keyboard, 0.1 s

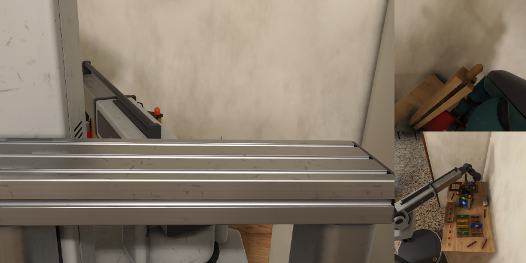R -397 434 1326, -1 100 -1, 7 1 100, 1, tips 15 37 122, 23 54 121, 7 53 123, -9 29 65, -17 30 56. Base. Camera 1492, 1 33 95, 100 -3 0

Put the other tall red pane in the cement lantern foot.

> thumb 0 -2 0 index 0 1 0 middle 0 1 0
